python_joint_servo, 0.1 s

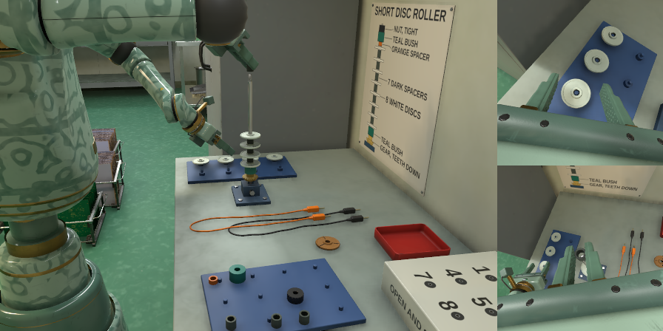R joints 96 15 -86 108 76 -98 -73, 518 44 352, 69 23 -69, 32 -95 0, 16. L joints 62 49 -100 106 27 -77 -55, 508 273 63, 70 16 -69, 24 -97 1, 63. Torso joints 375. Base. Camera 211 -945 501, 27 89 -37, 96 -29 0
right.servo_j([1.667, 0.255, -1.508, 1.883, 1.333, -1.709, -1.281])
right.gripper.move(0.016)
left.servo_j([1.074, 0.862, -1.738, 1.848, 0.464, -1.345, -0.959])
left.gripper.move(0.063)
torso.move(0.375)
base.move(0.000, 0.000, 0.000)

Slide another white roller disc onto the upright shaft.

right.servo_j([1.648, 0.256, -1.520, 1.887, 1.306, -1.701, -1.277])
right.gripper.move(0.011)
left.servo_j([1.049, 0.842, -1.745, 1.803, 0.424, -1.316, -0.947])
